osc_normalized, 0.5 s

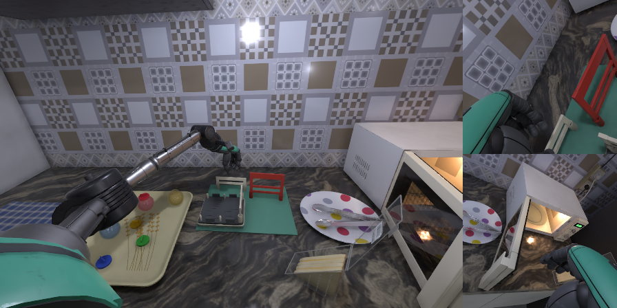R 428 -204 396, 0 0 -100, 100 0 0, 96, tips 15 -12 123, 21 106 124, 4 106 125, -13 107 122, -28 104 102. L 655 440 128, 9 1 -100, -98 16 -8, 24, tips 15 -27 125, 21 -66 126, 4 -66 125, -13 -67 121, -28 -68 109. Base. Head 34 23. Camera 102 52 516, 74 52 -43, 56 -83 -3

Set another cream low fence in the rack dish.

[0.000, 0.000, 0.000, 0.000, 0.000, 0.000, -1.00, 0.000, 0.000, 0.000, 0.000, 0.000, 0.000, 0.000, 0.000, 0.000, 0.000, 0.000, 0.000, 0.000, 0.000, 0.000, 0.102, 0.119, -0.107, -0.032, -0.093, 0.519, 0.49, 0.000, 0.000, 0.000, 0.000, 0.000, 0.000, 0.000, 0.000, 0.000, 0.000, 0.000, 0.000, 0.000, 0.000, 0.000, 0.000, 0.000, 0.000, 0.000, 0.000]
